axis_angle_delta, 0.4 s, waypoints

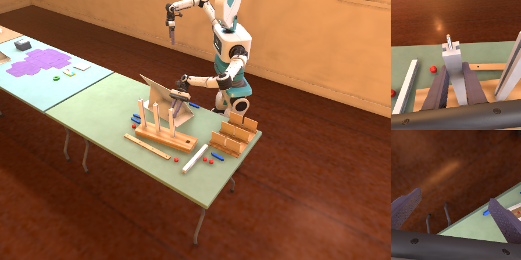R 429 -401 364, 0 0 -100, 0 100 0, 128. L 556 451 226, 50 66 -56, 80 -60 0, 25. Base. Camera 694 1839 1334, -15 -73 -66, -98 20 1

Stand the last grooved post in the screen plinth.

left rotation: 0.76 0.59 -0.29 0.1; gripper: 5.0
base: 0.0 0.0 0.0
